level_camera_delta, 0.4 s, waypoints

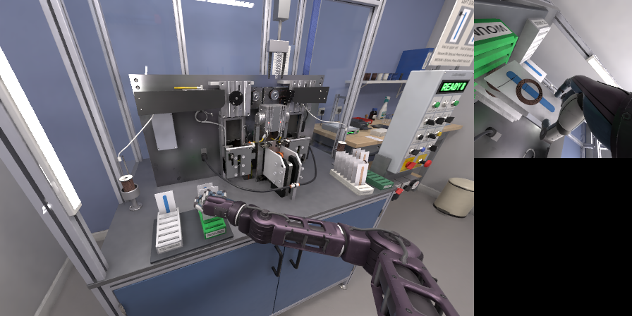R -88 334 430, -33 -3 94, -94 -1 -33, 31, tips 12 10 94, 13 69 94, 6 38 52, -8 36 47, -18 35 43. Base. Head -20 26. Camera 496, 0 44 90, 100 0 0

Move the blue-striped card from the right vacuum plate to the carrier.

R501508501501500500485t500504500i500496499m500500500r500500500l500500500
